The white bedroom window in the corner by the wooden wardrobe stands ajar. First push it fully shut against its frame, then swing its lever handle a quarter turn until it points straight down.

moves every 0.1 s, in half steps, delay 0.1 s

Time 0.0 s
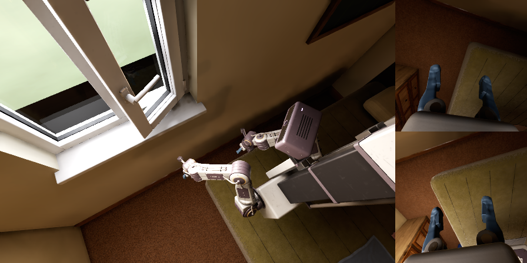C567 R577792349500600500587500550072e635715348 L496792310500600500587500550072e552712296

hold
B505500500
B518500500
B531500500
B535501500
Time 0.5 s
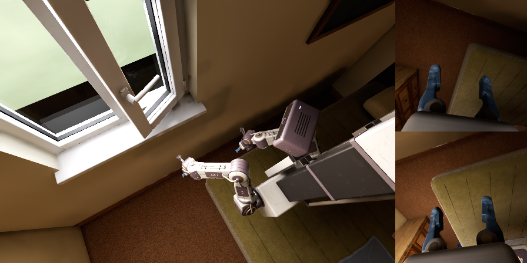C567 R575792352500600500587500550072e634715351 L494792314500600500587500550072e551712299

B528501500
hold
hold
hold
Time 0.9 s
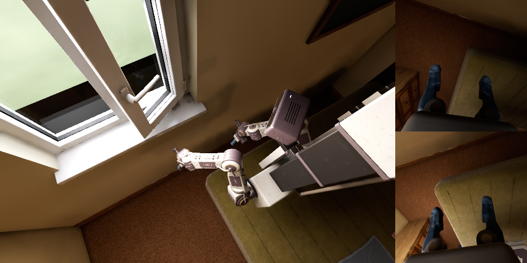C567 R570791362500600500587500550072e628715361 L489791323500600500587500550072e545712309

hold
hold
hold
hold
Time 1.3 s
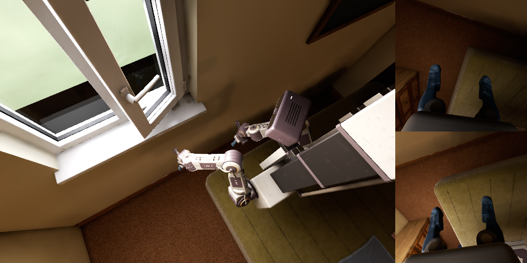C567 R570792361500600500587500550072e628715360 L489792322500600500587500550072e545712308

hold
hold
R500498500 L500498500
R500494500e500494500 L500494500e500494500
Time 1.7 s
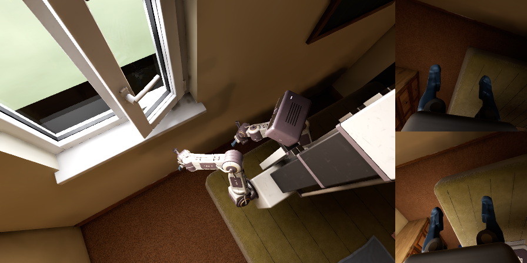C567 R570792361500600500587500550072e628715360 L489792322500600500587500550072e545712308

R500486500e500486500 L500486500e500486500
R500478500e500476500 L500478500e500476500
R500468500e500468500 L500468500e500468500
R500460500e500460500 L500460500e500460500
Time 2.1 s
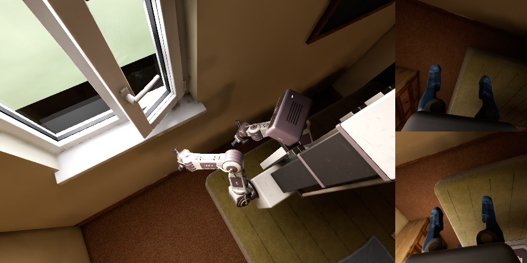C567 R570789361500600500587500550072e628714360 L489789322500600500587500550072e545710308

R500452500e500452500 L500452500e500452500
R500444500e500446500 L500444500e500446500
R500438500e501442498 L500438500e501442498
R500432500e502440496 L500432500e502440496
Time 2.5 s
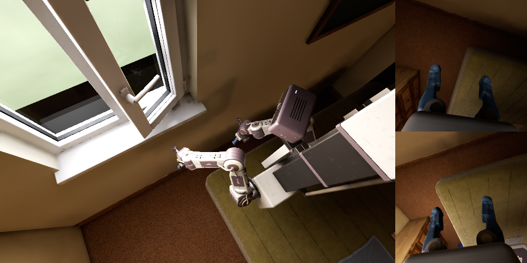C567 R570781361500600500587500550072e628706360 L489781322500600500587500550072e545703308

R500434500e502440496 L500434500e502440496
R500440500e501442498 L500440500e501442498
R500442500e501444498 L500442500e500444500
R500446500e500446500 L500446500e500446500
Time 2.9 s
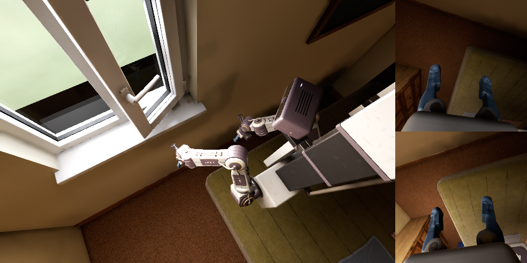C567 R570771361500600500587500550072e629697360 L489770322500600500587500550072e546693307

R500446500e500446500 L500446500e500446500
R500448500e499446502 L500448500e499446502
R500446500e499446502 L500446500e499444502
R500444500e500444500 L500444500e500444500
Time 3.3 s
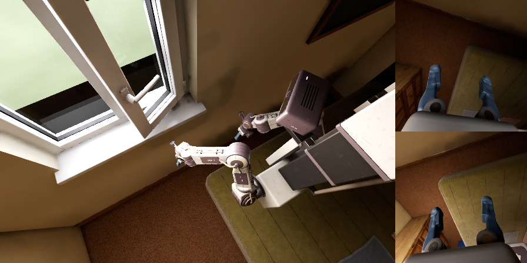C567 R570762361500600500587500550072e629688359 L489762322500600500587500550072e546684307

R500444500e500444500 L500444500e500444500
R500442500e501444498 L500444500e501444498
R500444500e500446500 L500444500e500446500
R500446500e500446500 L500446500e500446500
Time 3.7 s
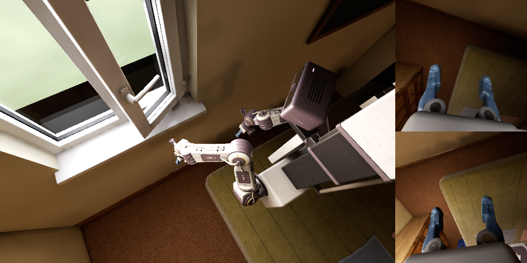C567 R570752361500600500587500550072e629679360 L489752322500600500587500550072e546675308

R500448500e500446500 L500446500e500446500
R500448500e500446500 L500448500e498446499
R500448500e500446500 L500448500e498446499
R500448500e500446500 L500448500e499446502
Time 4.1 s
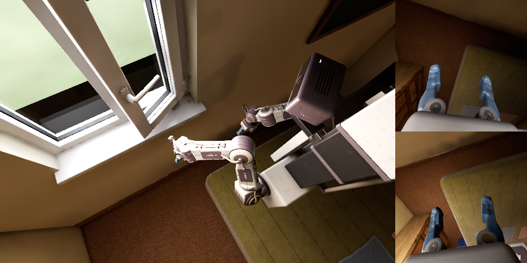C567 R570744361500600500587500550072e629670359 L489744322500600500587500550072e546666307

R500448500e499446502 L500448500e499446502
R500444500e500444500 L500444500e500444500
R500444500e500444500 L500444500e500444500
R500442500e500444500 L500442500e500444500
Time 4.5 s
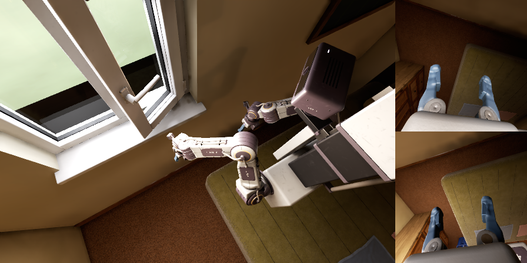C567 R570735361500600500587500550072e629661360 L489735322500600500587500550072e545657308

R500444500e500444500 L500444500e500444500
R500444500e500444500 L500444500e500444500
R500446500e500444500 L500446500e499444502
R500446500e500444500 L500446500e499444502
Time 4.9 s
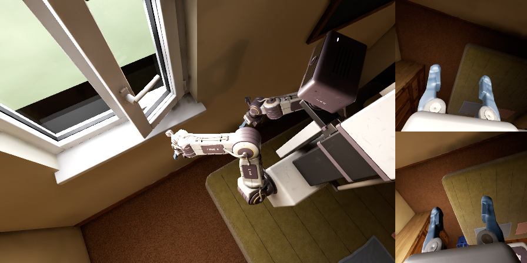C567 R570726361500600500587500550072e629652360 L489726322500600500587500550072e546648307

R500446500e499444502 L500446500e500444500
R500442500e500444500 L500442500e501444498
R500442500e500444500 L500442500e501444498
R500444500e500444500 L500444500e500446500
